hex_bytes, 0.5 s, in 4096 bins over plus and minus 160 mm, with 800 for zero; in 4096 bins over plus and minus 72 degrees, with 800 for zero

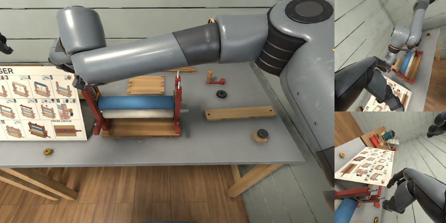R -263 292 407, -2 84 54, -97 -14 18, 21, tips 17 20 124, 26 72 125, 6 44 75, -13 40 67. L -349 156 243, 1 100 1, -57 1 -82, 96, tips 17 13 122, 29 -106 123, 6 -107 125, -18 -107 121. Base. Head 0 50. Camera 601, 0 77 64, 100 0 0

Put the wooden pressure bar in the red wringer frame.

80080080080080080021B7FE6717EA8289A47F6800AB8A7C7DEA2AACF800800800800800800000800800800800800800800800800800800800800800800800800
